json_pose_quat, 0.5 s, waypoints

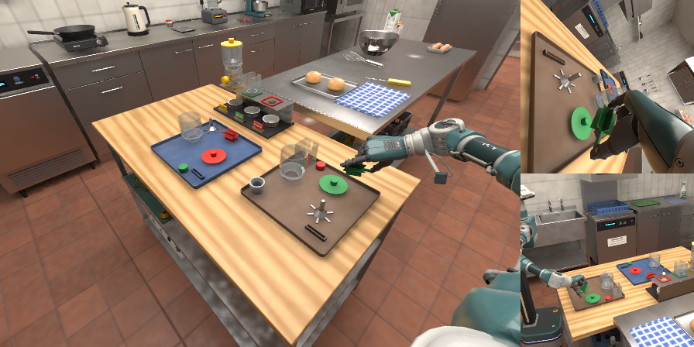R 464 -587 113, 51 4 -86, 42 86 29, 60, tips 15 -4 125, 15 97 126, 6 45 62, -10 43 56, -22 41 51. Base. Head -30 41. Camera 125 -49 578, 65 -38 -66, -50 -86 0
{"arm": {"position": [0.464, -0.587, 0.113], "rotation": [0.250, 0.251, 0.931, 0.089], "gripper": 0.060, "thumb": [0.015, -0.004, 0.125], "index": [0.015, 0.097, 0.126], "middle": [0.006, 0.045, 0.062], "ring": [-0.010, 0.043, 0.056], "little": [-0.022, 0.041, 0.051]}, "base": [0.000, 0.000, 0.000], "head": [-0.527, 0.712]}

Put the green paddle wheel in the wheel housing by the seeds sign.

{"arm": {"position": [0.464, -0.587, 0.208], "rotation": [0.251, 0.250, 0.931, 0.089], "gripper": 0.045, "thumb": [0.015, 0.006, 0.126], "index": [0.015, 0.086, 0.128], "ring": [-0.011, 0.043, 0.056], "little": [-0.021, 0.041, 0.051]}}
